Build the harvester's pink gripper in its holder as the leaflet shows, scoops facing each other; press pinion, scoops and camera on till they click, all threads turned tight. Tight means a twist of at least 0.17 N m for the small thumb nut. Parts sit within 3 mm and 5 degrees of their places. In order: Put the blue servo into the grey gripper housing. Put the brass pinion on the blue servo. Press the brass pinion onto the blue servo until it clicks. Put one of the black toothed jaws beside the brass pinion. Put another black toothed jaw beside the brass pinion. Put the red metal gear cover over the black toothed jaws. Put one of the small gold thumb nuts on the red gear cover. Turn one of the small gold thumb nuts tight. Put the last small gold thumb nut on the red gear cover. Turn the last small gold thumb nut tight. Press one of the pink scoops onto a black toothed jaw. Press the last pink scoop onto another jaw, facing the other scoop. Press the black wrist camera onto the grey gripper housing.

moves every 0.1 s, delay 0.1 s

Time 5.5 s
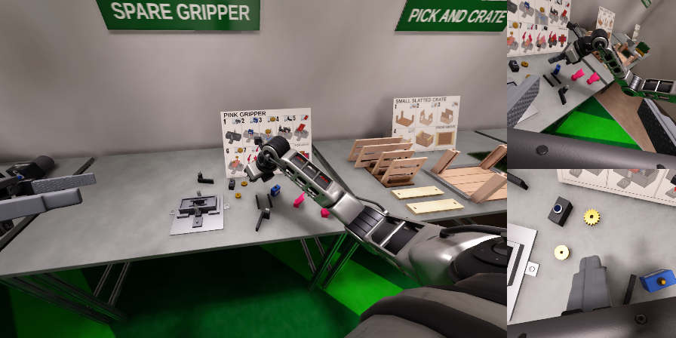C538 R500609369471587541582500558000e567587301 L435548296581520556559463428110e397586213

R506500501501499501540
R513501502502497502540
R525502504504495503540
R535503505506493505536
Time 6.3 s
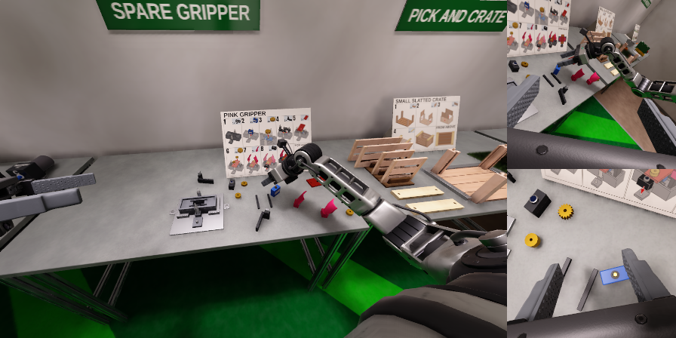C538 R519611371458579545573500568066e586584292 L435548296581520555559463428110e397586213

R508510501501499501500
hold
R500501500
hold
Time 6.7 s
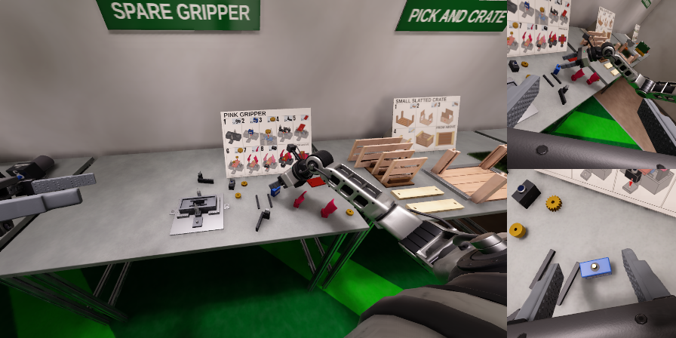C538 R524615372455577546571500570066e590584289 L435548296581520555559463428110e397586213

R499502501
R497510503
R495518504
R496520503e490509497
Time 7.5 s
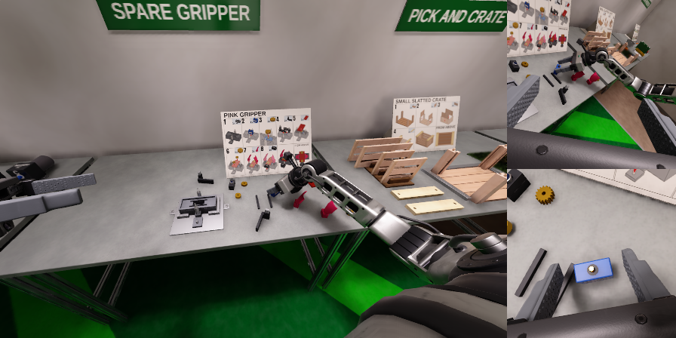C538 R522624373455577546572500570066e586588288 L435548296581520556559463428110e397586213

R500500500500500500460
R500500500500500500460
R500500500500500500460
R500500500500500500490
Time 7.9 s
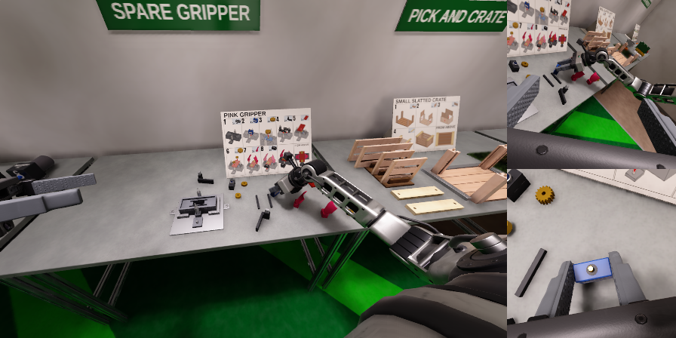C538 R522624373455577546572500570039e586588288 L435548296581520555559463428110e397586213

R500500500500500500490
R500500500500500500490
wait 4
R497484499500501500500
R491469498500502500500
R478463495501505500500
R465469491500508500500
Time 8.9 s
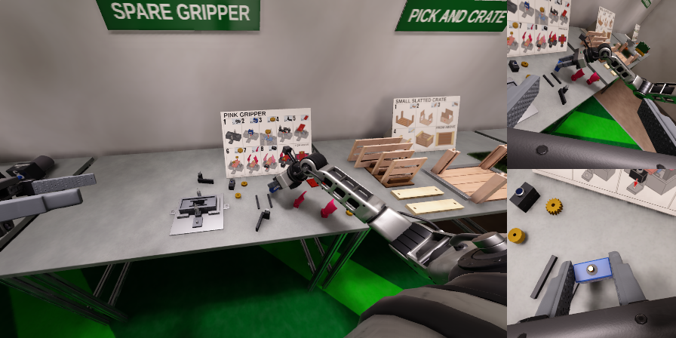C538 R520616373456577547573500568039e587587290 L435548296581520555559463428110e397586213

R455477488500511500500
R452484487500512500500
R450489487500513500500
R450491487500513500500
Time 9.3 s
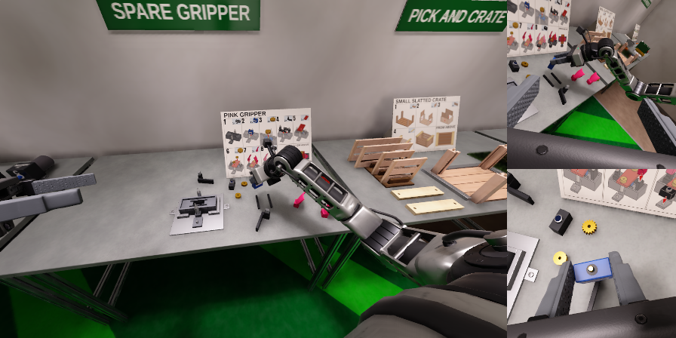C538 R501607368465577554583500555039e574590294 L435548296581520555559463428110e397586213

R449493486500512500500e459498516
R449494485500512500500e470481528
R450494486500512500500e471469535
R451495486500512501500e464467531
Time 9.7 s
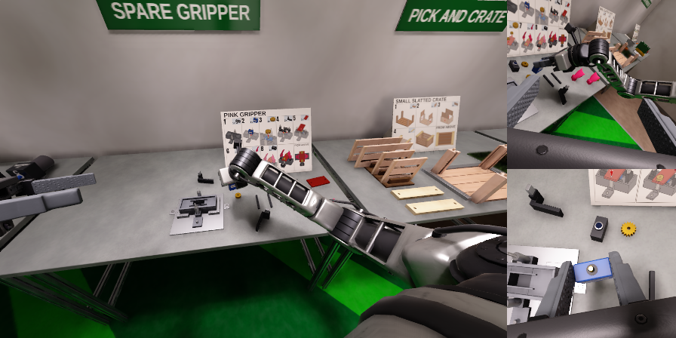C538 R479604362475577559592499539039e557588302 L435548296581520556559463428110e397586213

R451497486499513501500e456471522
R452499486499513500500e449475513
R454504486500511500500e449480504
R460511487500510500500e454485497
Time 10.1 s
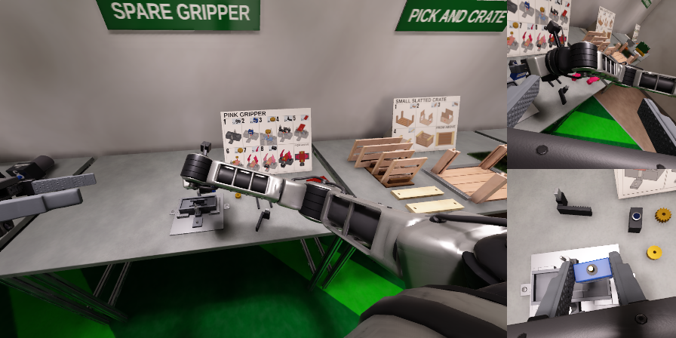C538 R458603356487577563598499521039e538576312 L435548296581520556559463428110e397586213

R474519492500506501500e471493495
R489522497500502501500e489500496
R498516499e498502498
hold
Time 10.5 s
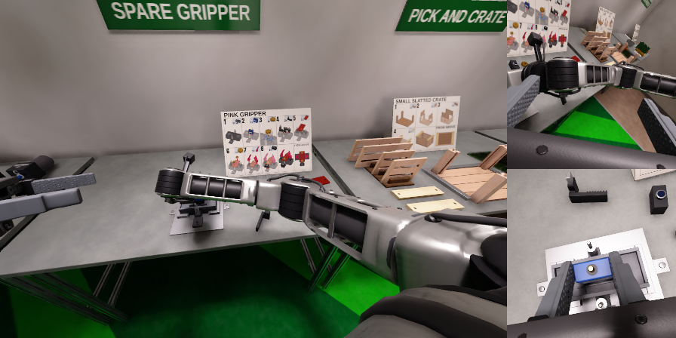C538 R449611353492576564599500513039e525572310 L435548296581520556559463428110e397586213

hold
hold
R501504500500501500500
R501508500500502500500e498499501
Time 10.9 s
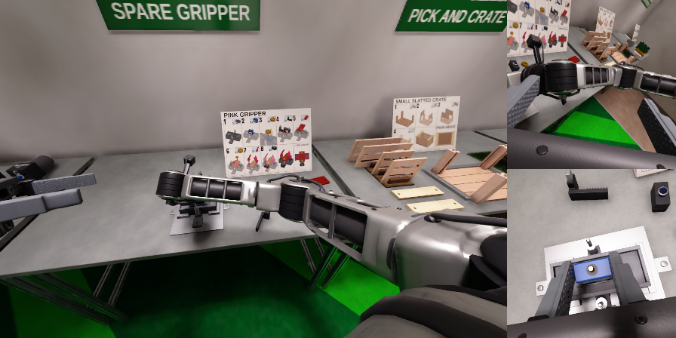C538 R449611353491577564599500514039e525572310 L435548296581520556559463428110e397586213

R500509500e499497502
R500507500e500496502
hold
R500501500
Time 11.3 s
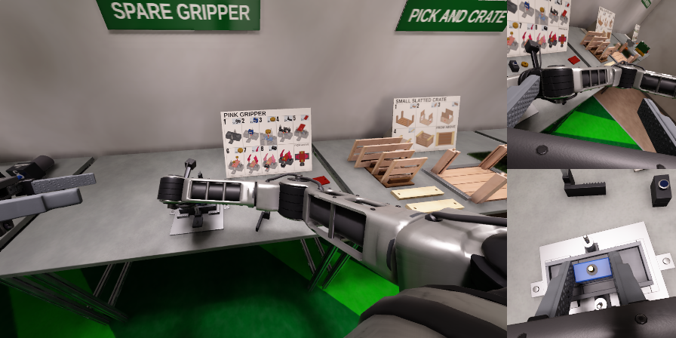C538 R449615353492576564599500512039e525572310 L435548296581520555559463428110e397586213

hold
hold
R500505500
R500510500e499499501
R500513499e499498502
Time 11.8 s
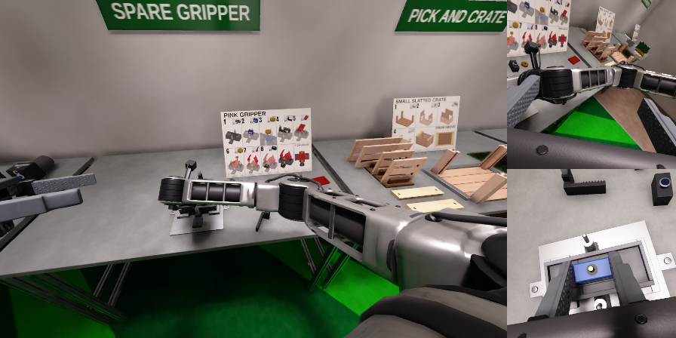C538 R449617353492577564599500512039e525572310 L435548296581520556559463428110e397586213

R500511500e499498501
R500511500e499498500
R500509500e499498501
R500505500
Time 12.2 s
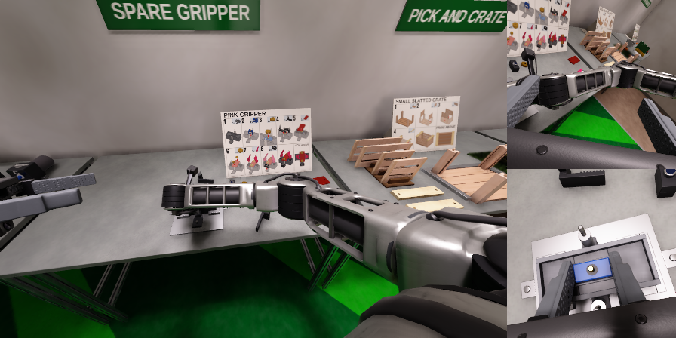C538 R449621353492576564599500512039e524571311 L435548296581520555559463428110e397586213

hold
hold
R500502500500500499510
R500502500500500499509
hold
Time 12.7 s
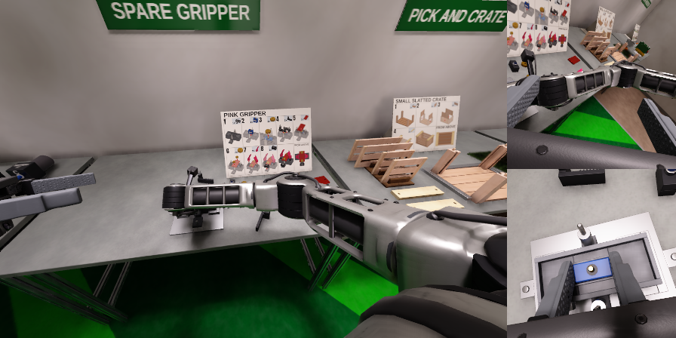C538 R449621353492576564599500512044e524570311 L435548296581520556559463428110e397586213

R501501500
hold
hold
R501487501e503486508
R504472503500498500500e508475516
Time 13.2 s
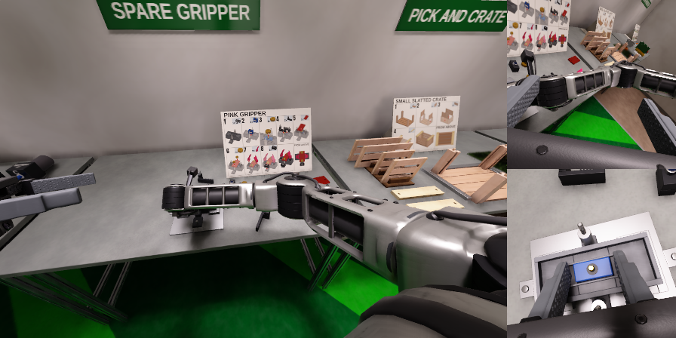C538 R449622353493577564599500512048e524570311 L435548296581520556559463428110e397586213

R513465512500493500500e523470522
R524470520499488500500e539475522
R532479527499484500500
R534487529500482500504
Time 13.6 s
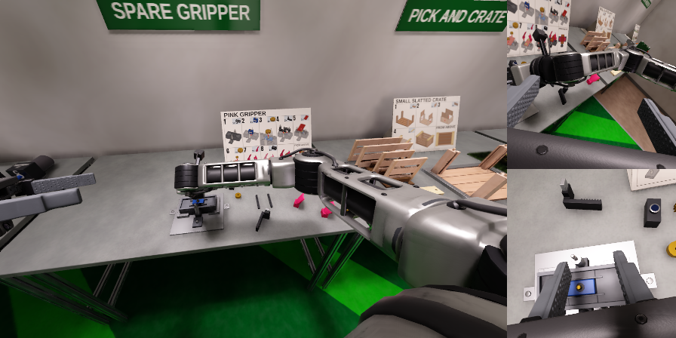C538 R456608359485577562597500524048e533560319 L435548296581520555559463428110e397586213

R535494529500482500500
R535498529500482500500
R536501529500482500500
R536504529500482500500
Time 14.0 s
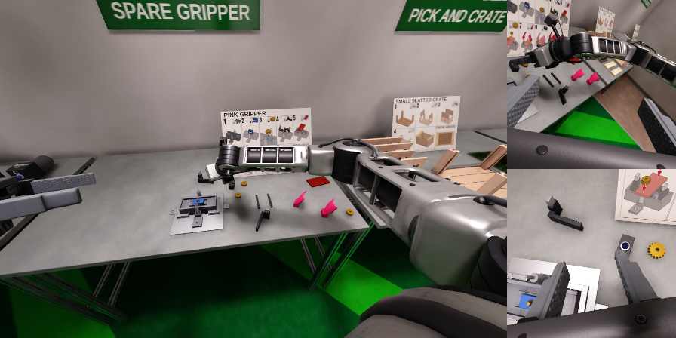C538 R471606371469577556587500549052e555555322 L435548296581520555559463428110e397586213

R535510528500482500500
R533516525499483500500
R528525521500486500500
R522531517501489500500e505506497
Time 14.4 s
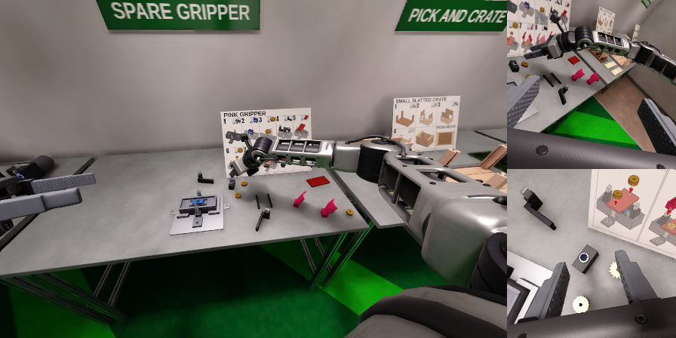C538 R485611383456577546572500569052e569553320 L435548296581520556559463428110e397586213

R513533509500493500500e497509498
R505528504500497500500
R501518500
hold
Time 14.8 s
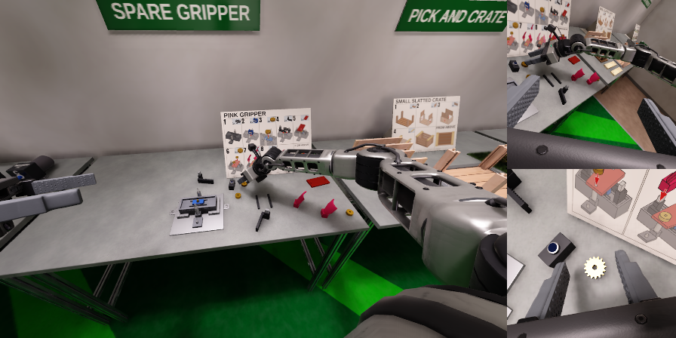C538 R490624386452577542566500575052e569557319 L435548296581520556559463428110e397586213

hold
hold
R497506502
R494513504
R495516503
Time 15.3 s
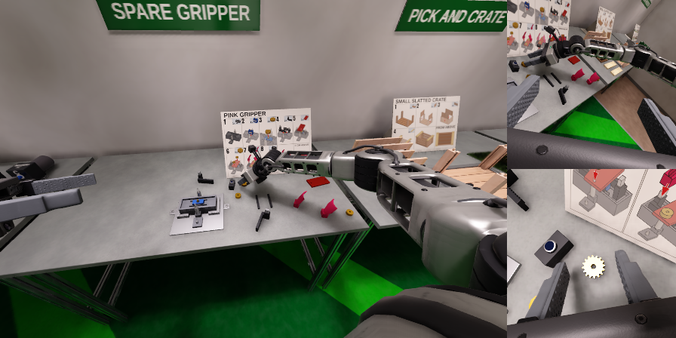C538 R490626387452577542566500575052e568559319 L435548296581520556559463428110e397586213

R499513501
R500507500
hold
hold
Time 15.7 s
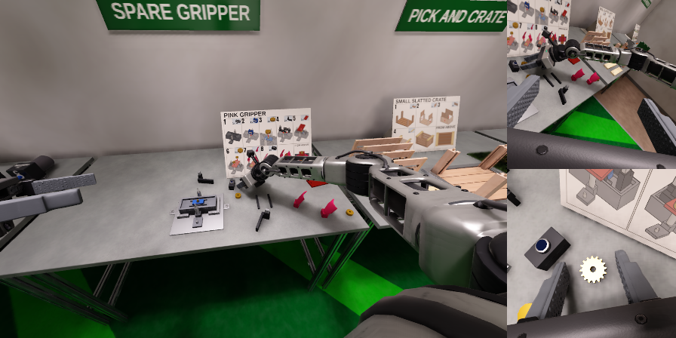C538 R489631387452577542566500575052e564561319 L435548296581520556559463428110e397586213

R500500500500500500460
R500500500500500500460
R500500500500500500460
hold
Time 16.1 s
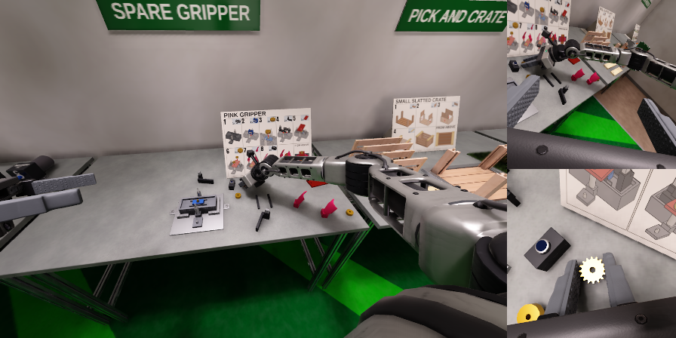C538 R489631387452577542566500575024e564561319 L435548296581520556559463428110e397586213

hold
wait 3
R499487496
R497474490
R493469477
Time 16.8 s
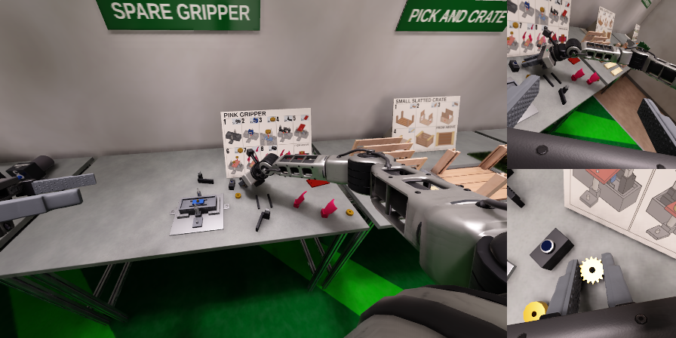C538 R488627386452577543566500575024e565560319 L435548296581520555559463428110e397586213

R489475463500501500500
R487480456500502500500
R485484455
R480487456499502500500
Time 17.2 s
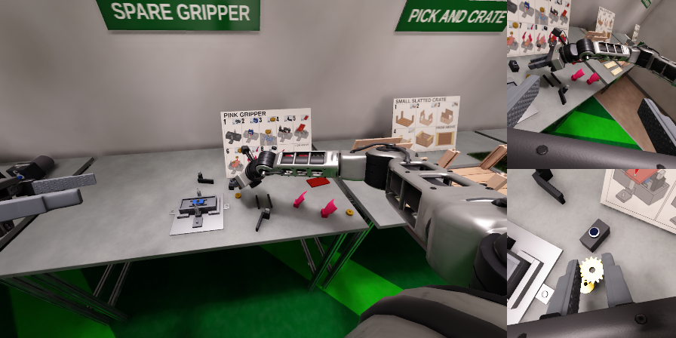C538 R484617371453577544567500574024e573556318 L435548296581520555559463428110e397586213

R474487459499502500500e490502503
R465486467500502500500e478503506
R459485476500502500500e467503508
R455486486500502500500e459502508
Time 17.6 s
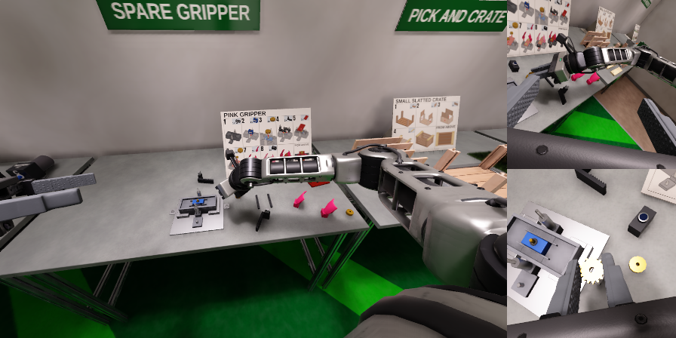C538 R471611355454577545570500572024e569557319 L435548296581520555559463428110e397586213

R453489495500502500500e455501506
R454498499500502500500e454503502
R460508499500502500500
R476517499
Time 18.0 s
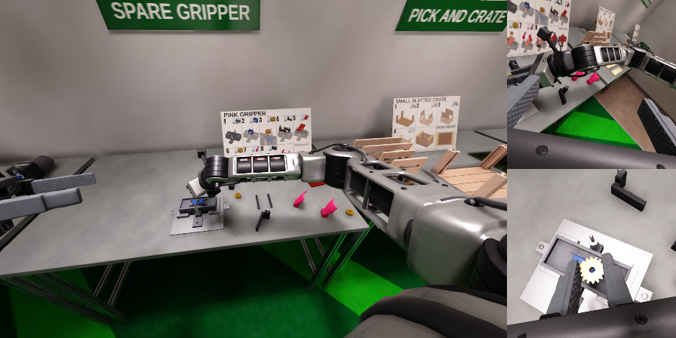C538 R452608353456577546572500570024e550558322 L435548296581520556559463428110e397586213

R492521499
R500516500
hold
hold
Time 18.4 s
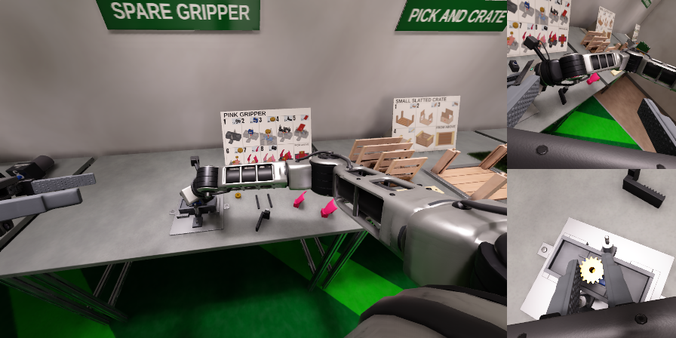C538 R448615352456577546572500569024e543562320 L435548296581521556559463428110e397586213

hold
R500503501
R500505501
R500507500
R500506500
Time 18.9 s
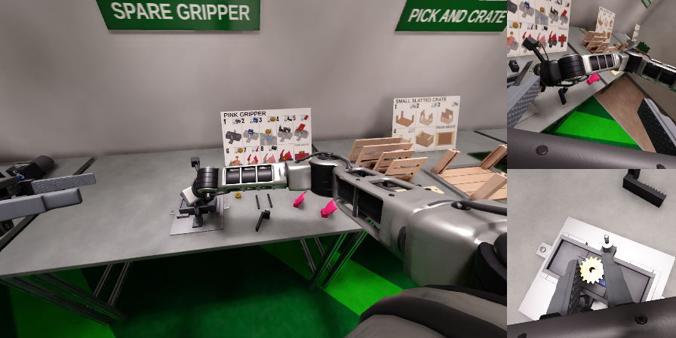C538 R448616353456577546572500569024e543563320 L435548296581520556559463428110e397586213

R500504500
hold
hold
hold
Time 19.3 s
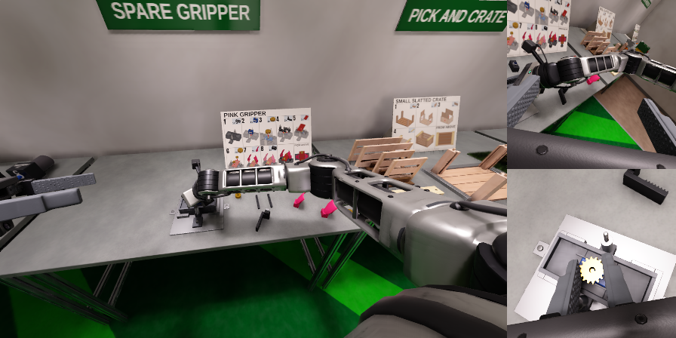C538 R448618353456577546572500569024e543563319 L435548296581520555559463428110e397586213

R500501500
R500502500500500500510
R500502500500500500507
hold
R500500500
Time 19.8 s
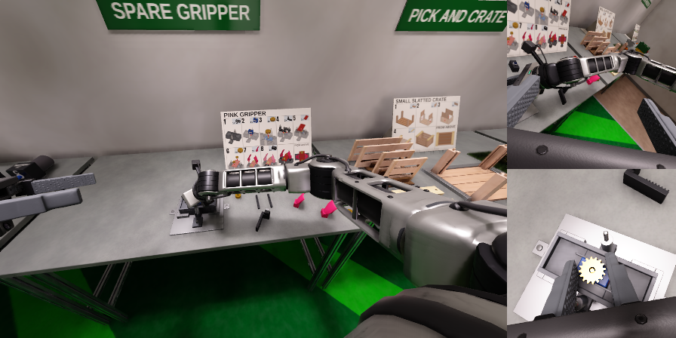C538 R448618353456577546572500569031e543564319 L435548296581520555559463428110e397586213

R500499500
R500494500
R500489500
R500490500
R499495501
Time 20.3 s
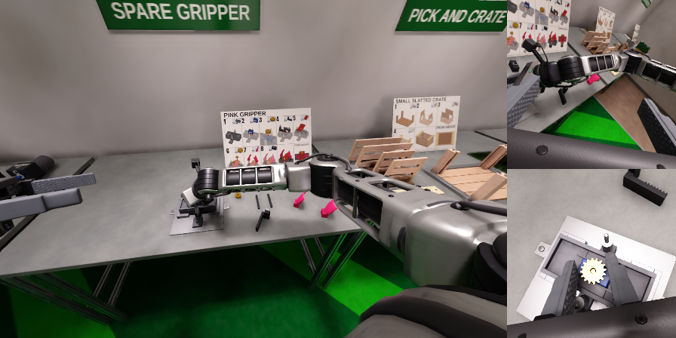C538 R448616353456577546572500569031e543563319 L435548296581520555559463428110e397586213

hold
hold
hold
R500500500500500500481
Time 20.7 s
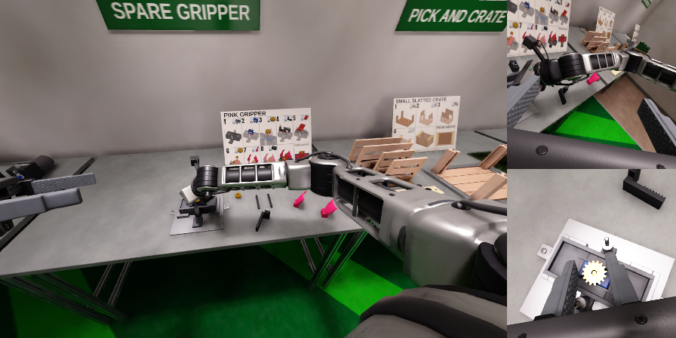C538 R448615353456577546572500569031e543562320 L435548296581520555559463428110e397586213

hold
hold
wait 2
R500502500
R500505500
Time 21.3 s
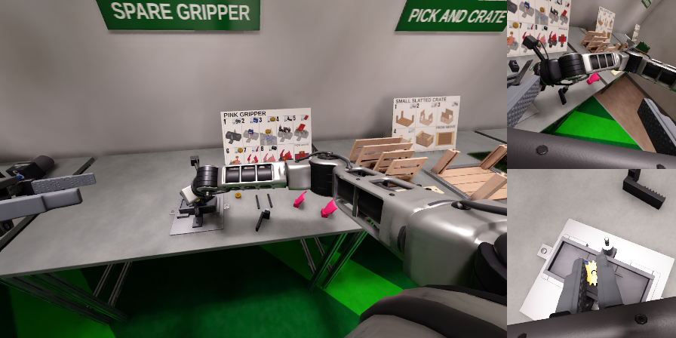C538 R448615353456577546572500569012e543562320 L435548296581520555559463428110e397586213

R500506500
R499504500
hold
hold
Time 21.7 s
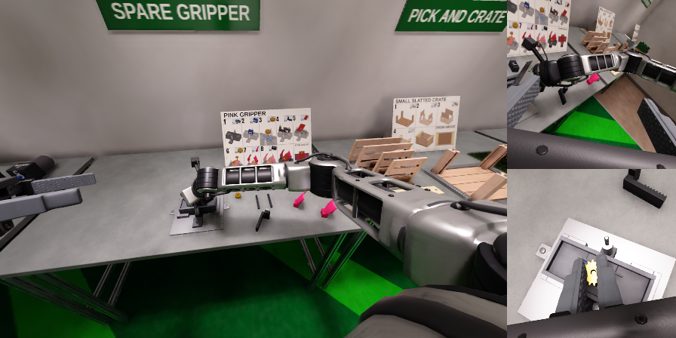C538 R447616353456576547572500569012e543563320 L435548296581520556559463428110e397586213

hold
R500506500
R500509500
R499512500
R499514501
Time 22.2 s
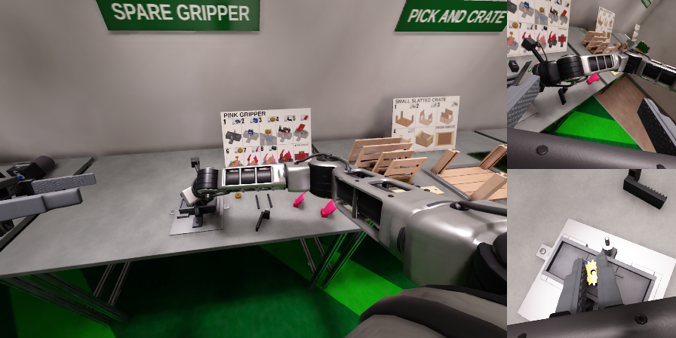C538 R447616354455576547572500569012e542563320 L435548296581520556559463428110e397586213

hold
hold
R501508500
R501503499
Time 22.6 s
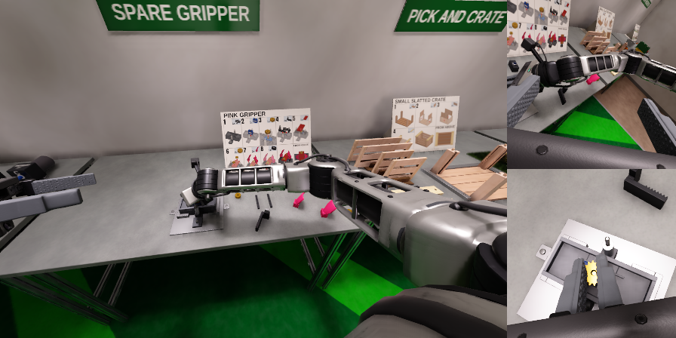C538 R447617354455576547572500569012e542564320 L435548296581520556559463428110e397586213

R501502499
hold
hold
R501500499
R501498499499500500519
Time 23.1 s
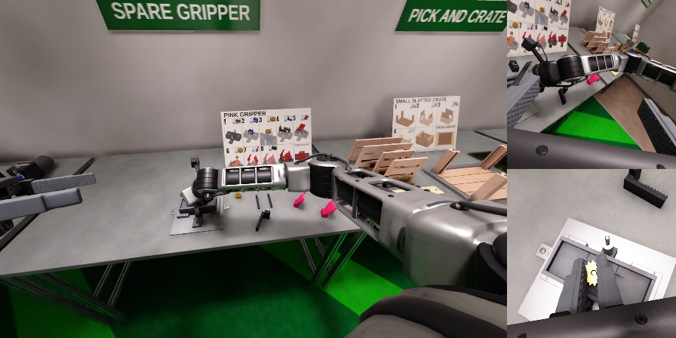C538 R447616353455576547572500569012e543563319 L435548296581520555559463428110e397586213

R500497500
R500498501500500500500
hold
R500501500
R500505499
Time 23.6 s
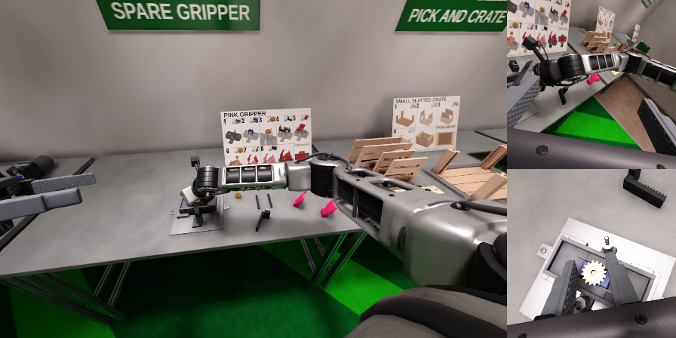C538 R448616353456577546572500569031e543563319 L435548296581520555559463428110e397586213

R500509499
R501508499
R501504500
R500502500
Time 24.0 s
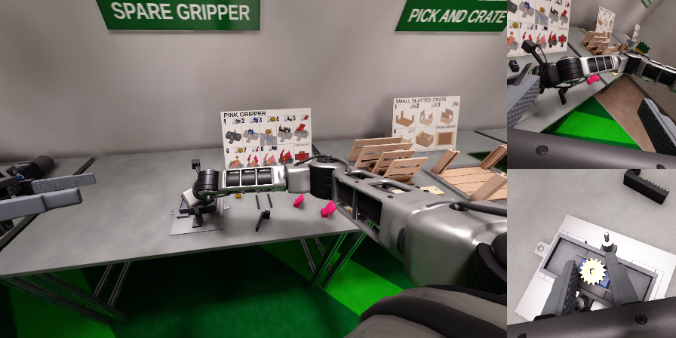C538 R448618353456577546572500569031e543564319 L435548296581520556559463428110e397586213

hold
hold
R500500500500500500469
hold
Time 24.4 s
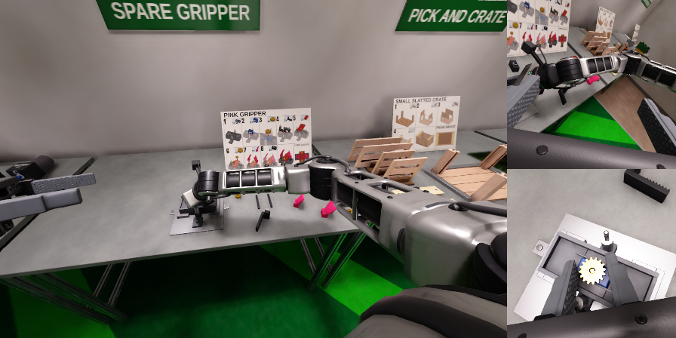C538 R448619353456577546572500569031e543564319 L435548296581520556559463428110e397586213

hold
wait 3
R500497500
R500494500
R500492500
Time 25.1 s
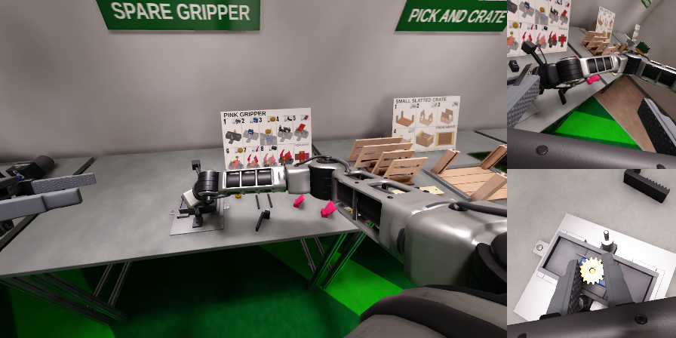C538 R448618353456577546572500569024e543564319 L435548296581520555559463428110e397586213

R500494500
R500496500
hold
hold
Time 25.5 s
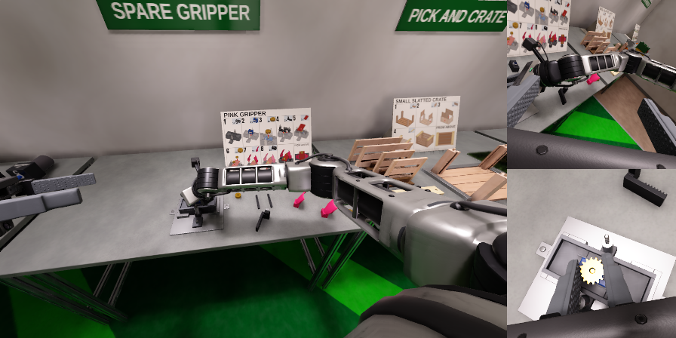C538 R448616353456577546572500569024e543563319 L435548296581520555559463428110e397586213

hold
R500504500e499499500
R500508500e499500500
R500507500
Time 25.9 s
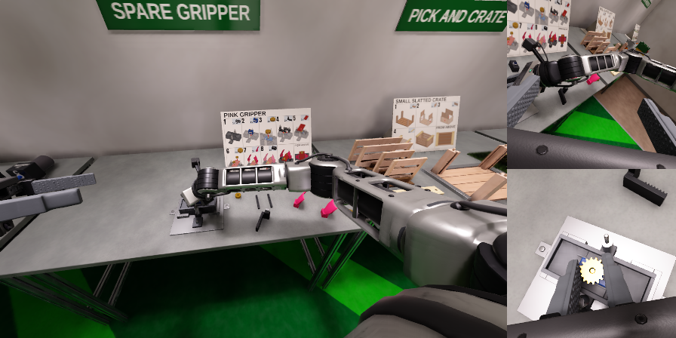C538 R448617353456577546572500569024e543563319 L435548296581520555559463428110e397586213

R500505500500500500510
R500502500500500500507
hold
hold
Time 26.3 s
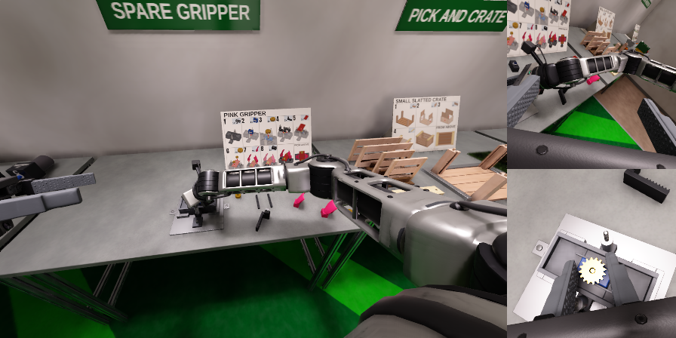C538 R448619353456577546572500569031e543563319 L435548296581520555559463428110e397586213

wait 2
R502487500
R506474499500499500500
R521472497500495499500
R537479494499492499500
